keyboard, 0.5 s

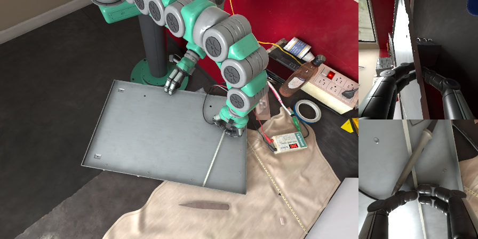R 194 628 232, 2 100 -7, 86 -5 -51, 0, tips 0 -9 129, 12 6 130, -12 7 131. L -23 626 403, -54 46 -70, 28 89 36, 1, tips 0 11 145, 12 -7 146, -12 -7 146. Camera 1395, 2 92 40, 100 -2 0

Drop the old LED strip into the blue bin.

R> s4 e4 l1 L> x1 index 0 -1 1 middle 0 -1 1
